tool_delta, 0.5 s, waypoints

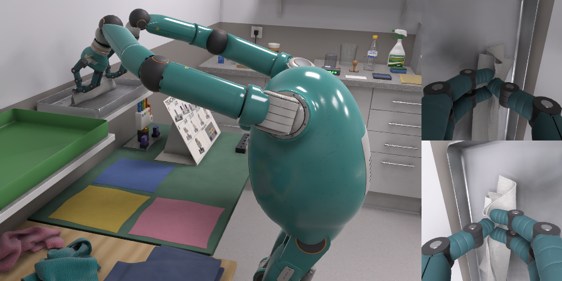R -357 371 1607, -51 85 16, 81 53 -24, 0, tips 0 -6 142, 12 6 144, -12 4 144. L -414 378 1431, -50 85 16, -81 -53 25, 0, tips 0 4 142, 12 -6 144, -12 -6 144. Base. Camera 776, 1 36 93, 100 -3 0

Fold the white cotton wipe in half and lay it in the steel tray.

R500538511481500500500t500520487i500484492m500484491 L501462510518501499500t500481488i500517491m500516491 B500500500
